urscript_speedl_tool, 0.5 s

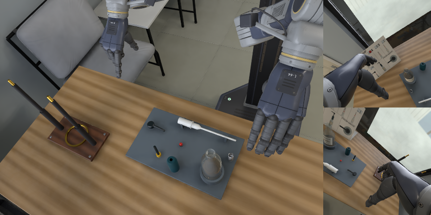R -221 574 562, 0 100 0, -42 0 -91, 72, tips 15 -12 123, 15 106 124, 6 44 74, -10 40 66, -21 39 59. L 113 497 260, -14 99 -5, 42 10 90, 96, tips 15 12 123, 21 -106 124, 4 -106 125, -13 -107 122, -28 -104 102. Base. Camera 842, -16 83 54, 98 19 0

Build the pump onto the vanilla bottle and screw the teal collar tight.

speedl(in_tool([0.000, 0.000, 0.000, 0.00, 0.00, 0.00]), a=5) # right
rq_move(65) # right
set_thumb([0.000, 0.000, 0.000]) # right
set_index([0.000, 0.000, 0.000]) # right
set_middle([0.000, 0.000, 0.000]) # right
set_ring([0.000, 0.000, 0.000]) # right
set_little([0.000, 0.000, 0.000]) # right
speedl(in_tool([0.000, 0.000, 0.000, 0.00, 0.00, 0.00]), a=5) # left
rq_move(0) # left
set_thumb([0.000, 0.000, 0.000]) # left
set_index([0.000, 0.000, 0.000]) # left
set_middle([0.000, 0.000, 0.000]) # left
set_ring([0.000, 0.000, 0.000]) # left
set_little([0.000, 0.000, 0.000]) # left
set_base([0.123, -0.020, -0.108])
